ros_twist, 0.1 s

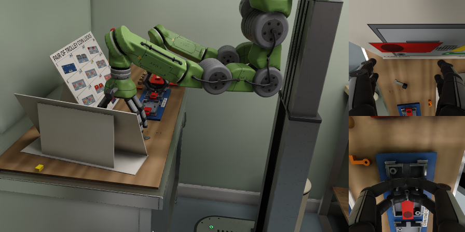R 462 -182 28, 0 0 -100, -100 1 0, 0, tips 18 -9 130, 18 6 130, -18 10 131, -18 -10 131. L 493 348 115, 0 0 -100, 98 -17 0, 126, tips 18 74 147, 18 -74 147, -18 -74 147, -18 74 147. Base. Camera 236 1383 621, 8 -91 -41, -99 -11 6

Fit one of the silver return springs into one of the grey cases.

right_twist: {linear: {x: 0.000, y: 0.000, z: 0.000}, angular: {x: 0.00, y: 0.00, z: 0.00}}
right_gripper: {position: 0.016}
right_thumb: {thumb_x: 0.000, thumb_y: -0.009, thumb_z: -0.002}
right_index: {index_x: 0.000, index_y: 0.014, index_z: 0.001}
right_middle: {middle_x: 0.000, middle_y: 0.020, middle_z: 0.000}
right_ring: {ring_x: 0.000, ring_y: -0.011, ring_z: 0.000}
left_twist: {linear: {x: 0.000, y: 0.000, z: 0.000}, angular: {x: 0.00, y: 0.00, z: 0.00}}
left_gripper: {position: 0.126}
left_thumb: {thumb_x: 0.000, thumb_y: 0.000, thumb_z: 0.000}
left_index: {index_x: 0.000, index_y: 0.000, index_z: 0.000}
left_middle: {middle_x: 0.000, middle_y: 0.000, middle_z: 0.000}
left_ring: {ring_x: 0.000, ring_y: 0.000, ring_z: 0.000}
cmd_vel: {linear: {x: 0.000, y: 0.000}, angular: {z: 0.00}}
